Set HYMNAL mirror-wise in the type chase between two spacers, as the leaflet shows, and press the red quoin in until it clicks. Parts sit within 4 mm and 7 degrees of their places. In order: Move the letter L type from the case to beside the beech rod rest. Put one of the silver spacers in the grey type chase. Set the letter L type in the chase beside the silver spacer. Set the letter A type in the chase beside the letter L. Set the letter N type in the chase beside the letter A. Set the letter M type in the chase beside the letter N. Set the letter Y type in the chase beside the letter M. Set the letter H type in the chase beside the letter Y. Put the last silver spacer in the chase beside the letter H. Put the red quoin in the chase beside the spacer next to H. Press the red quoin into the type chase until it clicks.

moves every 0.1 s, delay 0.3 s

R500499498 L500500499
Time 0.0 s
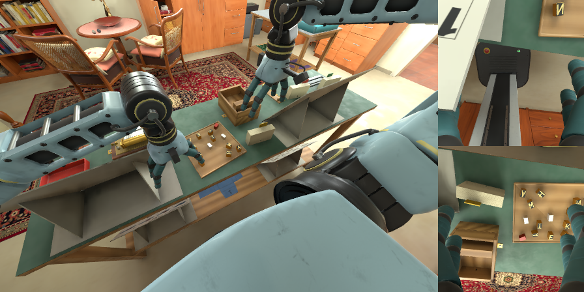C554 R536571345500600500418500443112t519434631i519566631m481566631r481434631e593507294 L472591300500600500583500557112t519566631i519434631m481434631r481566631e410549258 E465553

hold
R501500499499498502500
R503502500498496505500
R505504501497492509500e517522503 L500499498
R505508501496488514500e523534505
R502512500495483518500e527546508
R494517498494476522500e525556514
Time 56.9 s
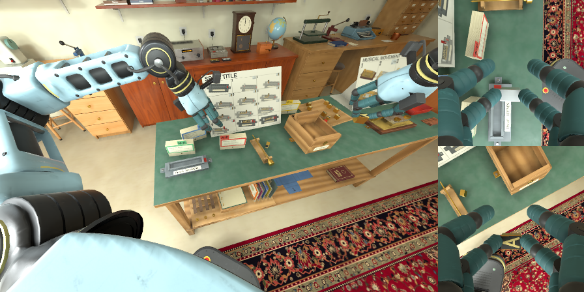C550 R600559334511588546597500476032t519476631i519524631m481518631r481483631e614527236 L491580340546588512525500403032t519524631i519476631m481481631r481516630e397545302 E524549

L435559497e477534445
L437559497e484529449
L444557497e490524457
L454553498
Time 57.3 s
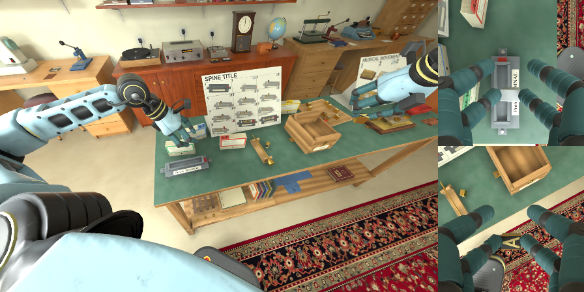C550 R600559334511588546597500476032t519476631i519524631m481518631r481483631e614527236 L470598340546588512524500403032t519524631i519476631m481481631r481516630e386558285 E524549

L469543499
L482532499
L492518499
L497509498
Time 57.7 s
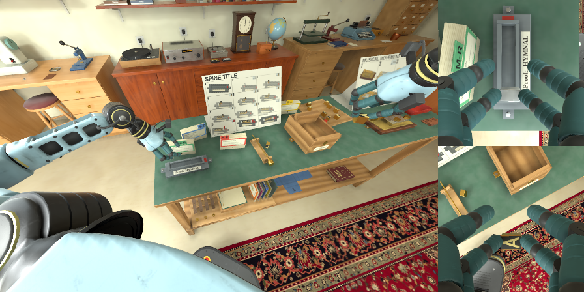C550 R600559334511588546597500476032t519476631i519524631m481518631r481483631e614527236 L454615340546588511524500403032t519524631i519476631m481481631r481516630e383564272 E524549

hold
hold
hold
hold
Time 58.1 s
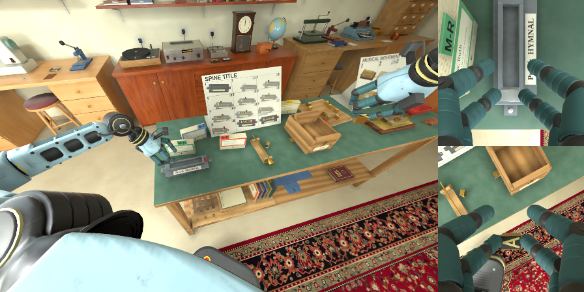C550 R600559334511588546597500476032t519476631i519524631m481518631r481483631e614527236 L452620339546588511524500403032t519524631i519476631m481481631r481516630e382564271 E524549

hold
L501501500
hold
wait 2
L502505499
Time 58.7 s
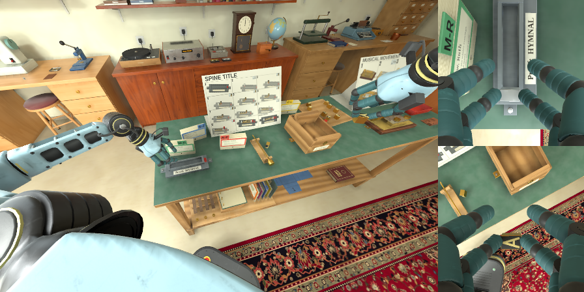C550 R600559334511588546597500476032t519476631i519524631m481518631r481483631e614527236 L452620340546588511524500403032t519524631i519476631m481481631r481516630e383564271 E524549

L504511499500499500500
L504518499
L503522499
L501522499500499500500
